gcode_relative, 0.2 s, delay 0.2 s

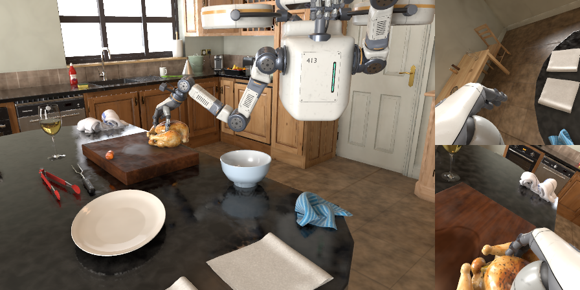R -58 -626 125, 20 -15 -97, -63 -78 0, 69, tips 18 3 126, 18 84 124, 0 91 124, -16 133 108, -37 121 88. L 433 -81 547, 0 0 -100, -100 0 0, 96, tips 15 12 123, 21 -106 124, 4 -106 125, -13 -107 122, -28 -104 102. Camera 1382 -249 511, -95 -9 -31, -9 100 -2

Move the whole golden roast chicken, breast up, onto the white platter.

T1 G91 G1 X1.1 Y-1.6 Z5.6 A0.0 B0.0 C0.0 S59.9
T1 M100 (thumb) -1.5 -0.1 -0.2
T1 M100 (index) 3.5 -2.4 0.9
